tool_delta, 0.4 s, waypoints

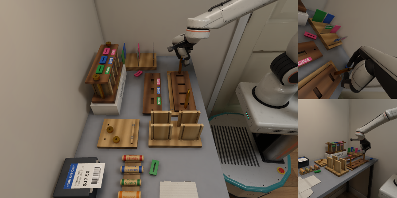R 163 519 754, 20 97 12, -30 -6 95, 11, tips 24 43 155, 25 90 156, 9 62 106, -14 57 94, -31 55 85. Base. Camera 620, -2 73 68, 100 3 0

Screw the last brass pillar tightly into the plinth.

R503502499483506428500t500500500i500499500m500500500r499500500l501501499 B500500500
